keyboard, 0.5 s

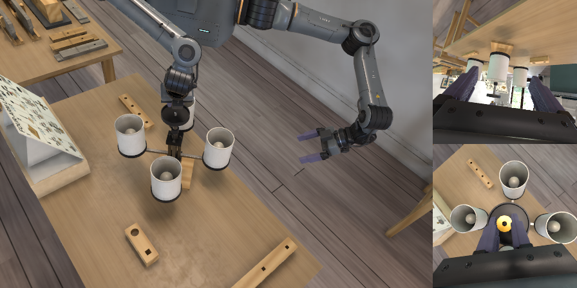R -49 716 745, -8 86 50, 99 0 16, 25. L 419 835 687, -78 62 7, -10 0 -100, 94. Base. Camera 1145, 10 77 63, 99 -12 0

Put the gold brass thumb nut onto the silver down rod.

R> d1 f6 x25
